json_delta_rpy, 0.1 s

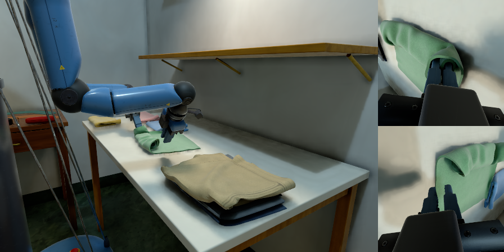R 418 -169 81, 2 60 -80, 2 80 60, 14. L 431 138 44, 0 -67 -75, 20 73 -65, 7. Base. Camera 16 -956 350, 52 82 -25, 84 -54 0

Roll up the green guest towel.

{"left": {"position": {"x": -0.2, "y": 0.6, "z": 0.8}, "rotation": {"roll": 0.2, "pitch": -0.9, "yaw": -0.9}, "grip": 0.09}}
